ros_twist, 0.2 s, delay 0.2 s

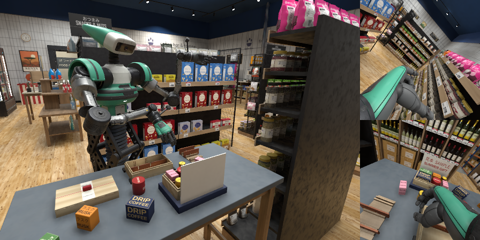R 406 2 127, 24 25 -94, 83 -56 6, 16, tips 15 31 124, 23 62 125, 6 63 125, -10 40 66, -21 39 60. L 474 428 605, 99 1 -13, 2 -100 5, 72, tips 15 12 123, 15 -106 124, 6 -43 74, -10 -40 66, -21 -39 60. Base. Camera 892 -828 518, -45 85 -26, 88 47 1

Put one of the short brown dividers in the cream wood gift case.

right_twist: {linear: {x: 0.089, y: 0.194, z: -0.071}, angular: {x: 0.02, y: 0.00, z: 0.09}}
right_gripper: {position: 0.016}
right_thumb: {thumb_x: 0.000, thumb_y: 0.000, thumb_z: 0.000}
right_index: {index_x: 0.000, index_y: 0.000, index_z: 0.000}
right_middle: {middle_x: 0.000, middle_y: 0.000, middle_z: 0.000}
right_ring: {ring_x: 0.000, ring_y: 0.000, ring_z: 0.000}
right_little: {little_x: 0.000, little_y: 0.000, little_z: 0.000}
left_twist: {linear: {x: 0.000, y: 0.000, z: 0.000}, angular: {x: 0.00, y: 0.00, z: 0.00}}
left_gripper: {position: 0.072}
left_thumb: {thumb_x: 0.000, thumb_y: 0.000, thumb_z: 0.000}
left_index: {index_x: 0.000, index_y: 0.000, index_z: 0.000}
left_middle: {middle_x: 0.000, middle_y: 0.000, middle_z: 0.000}
left_ring: {ring_x: 0.000, ring_y: 0.000, ring_z: 0.000}
left_little: {little_x: 0.000, little_y: 0.000, little_z: 0.000}
cmd_vel: {linear: {x: 0.000, y: 0.000}, angular: {z: 0.00}}
